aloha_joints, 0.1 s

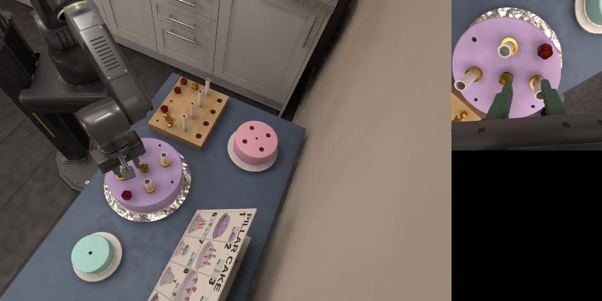R joints 57 36 90 0 54 3, 264 -437 177, 0 0 -100, -86 -50 0, 40. Torso joints 432. Base. Camera 427 -753 869, 14 46 -88, 99 -9 11
[0.995, 0.623, 1.565, -0.004, 0.949, 0.049, 0.37, 0.432, 0.000, 0.000, 0.000]

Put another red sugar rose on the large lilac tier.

[0.904, 0.551, 1.682, -0.001, 0.907, 0.138, 0.37, 0.432, 0.000, 0.000, 0.000]
